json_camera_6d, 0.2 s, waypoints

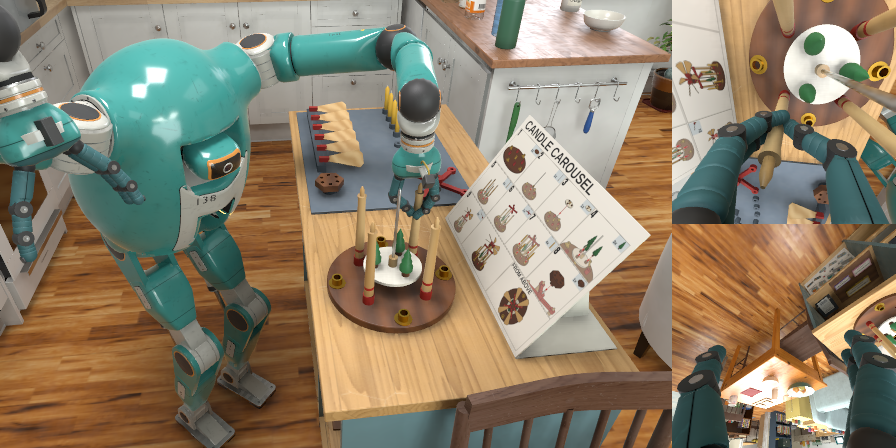R -323 -5 656, 27 87 40, 58 -48 66, 126, tips 0 -75 146, 12 74 147, -12 74 147. L 154 -28 1013, 6 77 64, -99 12 -6, 0, tips 0 7 144, 12 -2 145, -12 -15 146. Base. Camera 728, 1 -80 -60
{"right": {"position": [-0.323, -0.005, 0.656], "rotation": [-0.770, -0.052, 0.636, 0.576, -0.484, 0.658], "gripper": 0.126, "thumb": [0.000, -0.075, 0.146], "index": [0.012, 0.074, 0.147], "middle": [-0.012, 0.074, 0.147]}, "left": {"position": [0.154, -0.028, 1.013], "rotation": [0.123, 0.629, -0.768, -0.991, 0.124, -0.057], "gripper": 0.000, "thumb": [0.000, 0.007, 0.144], "index": [0.012, -0.002, 0.145], "middle": [-0.012, -0.015, 0.146]}, "base": [0.000, 0.000, 0.000]}

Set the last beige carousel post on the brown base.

{"right": {"position": [-0.323, -0.005, 0.656], "rotation": [-0.770, -0.052, 0.636, 0.576, -0.484, 0.658], "gripper": 0.126, "thumb": [0.000, -0.075, 0.146], "index": [0.012, 0.074, 0.147], "middle": [-0.012, 0.074, 0.147]}, "left": {"position": [0.154, -0.027, 1.014], "rotation": [0.123, 0.630, -0.767, -0.991, 0.123, -0.058], "gripper": 0.002, "thumb": [0.000, 0.009, 0.144], "index": [0.012, -0.005, 0.145], "middle": [-0.012, -0.017, 0.146]}, "base": [0.000, 0.000, 0.000]}
